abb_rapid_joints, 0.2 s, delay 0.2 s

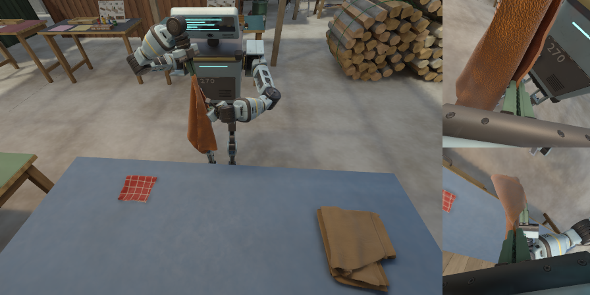R joints 128 22 -59 95 -74 110 -146, 422 -60 1291, 15 23 -96, -74 67 5, 3. L joints 96 17 -68 72 137 -100 -60, 426 6 1092, -75 -51 -42, -65 68 33, 3. Torso joints 459. Base. Camera 1328 167 1736, -69 -8 -72, -8 100 -4
T_ROB_R: MoveAbsJ [127.7,22.0,-58.8,95.4,-74.3,109.7,-145.7], vmax, fine, tool0;
T_ROB_R: g_MoveTo 3.2;
T_ROB_L: MoveAbsJ [95.6,17.4,-67.8,71.7,137.5,-100.3,-60.2], vmax, fine, tool0;
T_ROB_L: g_MoveTo 2.7;
Set_torso [458.6];
Set_base [0.0,0.0,0.0];

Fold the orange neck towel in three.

T_ROB_R: MoveAbsJ [133.7,25.4,-68.6,95.0,-68.7,103.3,-132.9], vmax, fine, tool0;
T_ROB_R: g_MoveTo 5.7;
T_ROB_L: MoveAbsJ [98.1,20.4,-69.1,75.3,136.0,-98.8,-57.3], vmax, fine, tool0;
T_ROB_L: g_MoveTo 0.0;
Set_base [0.2,-0.1,0.0];
